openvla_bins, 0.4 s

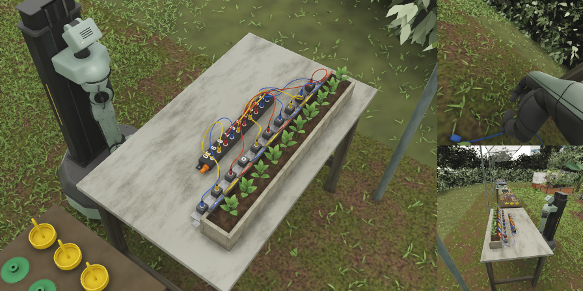R -179 -40 2749, -6 60 80, 52 -66 54, 10, tips 22 35 129, 24 78 130, 8 52 89, -13 48 80. Base. Camera 2270, 0 -63 -77

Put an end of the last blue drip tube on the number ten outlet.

133 153 128 131 123 132 23 128 128 128 128 128 128 128 128 128 128 128 128 128 128 128
